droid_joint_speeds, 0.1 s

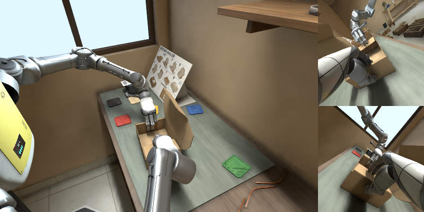R joints 38 53 -50 115 99 -36 -41, 549 -67 85, 7 46 -88, 12 88 47, 44, tips 14 20 134, 26 80 135, 7 80 135, -11 44 72. L joints 60 57 -72 97 126 -45 -67, 584 139 52, -3 -25 -97, 7 97 -25, 22, tips 15 -32 134, 26 -70 135, 7 -70 135, -10 -43 71. Torso joints 729. Base. Camera 362 -557 690, 31 76 -58, 91 -42 -6

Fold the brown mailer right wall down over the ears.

[0.00, 0.00, 0.00, 0.00, 0.00, 0.00, 0.00, 0.59, 0.000, 0.000, 0.000, 0.000, 0.000, 0.000, 0.000, 0.000, 0.000, 0.000, 0.000, 0.000, 0.00, 0.00, 0.00, 0.00, 0.00, 0.00, 0.00, 0.79, 0.000, 0.000, 0.000, 0.000, 0.000, 0.000, 0.000, 0.000, 0.000, 0.000, 0.000, 0.000, 0.000, 0.000, 0.000, 0.00]
